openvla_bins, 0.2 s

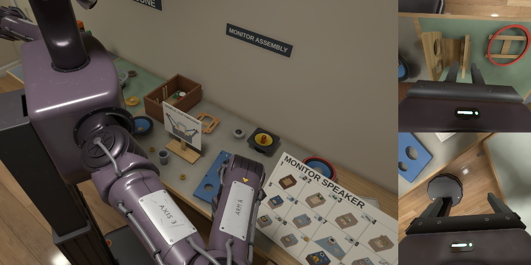R 77 285 825, -2 70 71, 45 64 -62, 110. L -500 -167 1384, -2 70 72, -75 -48 45, 30. Base. Camera 979, 2 -70 -71

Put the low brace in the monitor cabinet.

128 128 128 128 128 128 255 128 135 136 128 128 128 70 128 128 128
